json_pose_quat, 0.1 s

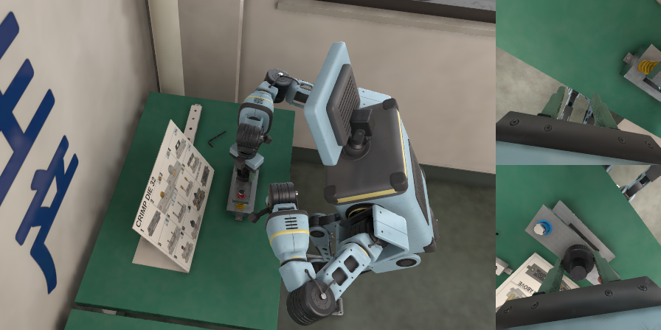R 476 15 974, 0 0 -100, -83 56 0, 54. L 358 222 977, 0 1 -100, 31 -95 -1, 49. Base. Camera 446 909 2260, 1 -59 -81, -99 -11 6
{"right": {"position": [0.476, 0.015, 0.974], "rotation": [0.003, -0.468, 0.884, 0.001], "gripper": 0.054}, "left": {"position": [0.358, 0.222, 0.977], "rotation": [0.003, -0.988, -0.156, 0.000], "gripper": 0.049}, "base": [0.000, 0.000, 0.000]}

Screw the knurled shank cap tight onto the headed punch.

{"right": {"rotation": [0.003, -0.283, 0.959, 0.000], "gripper": 0.048}}
